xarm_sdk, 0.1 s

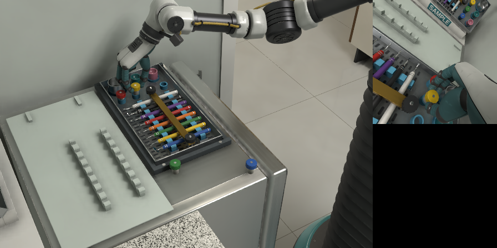R 560 -568 46, 3 0 -100, 100 -9 3, 18, tips 15 30 124, 24 63 125, 7 63 125, -10 43 56, -22 42 51. Base. Camera 1054 452 901, -41 -63 -67, -83 55 -1
arm.set_servo_cartesian([559.7, -568.2, 45.5, 178.5, -0.1, 85.1])
arm.set_gripper_position(156)
arm.move_thumb(15.0, 30.4, 124.3)
arm.move_index(23.6, 63.4, 125.4)
arm.move_middle(6.7, 62.6, 125.4)
arm.move_ring(-10.5, 42.8, 55.8)
arm.move_little(-21.8, 41.6, 51.1)
base.move(0.0, 0.0, 0.0)

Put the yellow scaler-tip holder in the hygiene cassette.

arm.set_servo_cartesian([559.6, -568.3, 44.5, 178.5, -0.1, 85.1])
arm.set_gripper_position(28)
arm.move_thumb(17.0, 50.1, 118.2)
arm.move_index(22.0, 53.4, 122.4)
arm.move_middle(6.1, 52.7, 121.4)
arm.move_ring(-10.7, 43.1, 55.4)
arm.move_little(-21.3, 41.5, 51.2)
base.move(0.0, -0.1, 0.0)
